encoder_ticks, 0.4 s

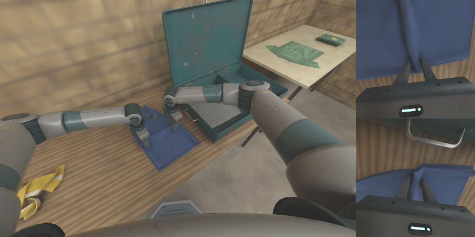R joints 72 14 -98 82 -107 75 -48, 606 -17 17, 1 0 -100, -87 -50 0, 37. L joints 65 36 -93 109 64 -80 16, 511 148 17, 0 -1 -100, -87 -49 0, 37. Torso joints 774. Base. Head -5 52. Camera 129 -6 712, 61 -5 -79, -9 -100 0
2864,2211,928,2986,831,2904,1500,37,2782,2453,985,3289,2775,1143,2230,37,774,0,0,2048,1990,2640

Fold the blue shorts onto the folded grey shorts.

2861,2211,927,2984,830,2901,1498,30,2780,2453,984,3286,2774,1145,2228,29,773,0,0,2048,1990,2640
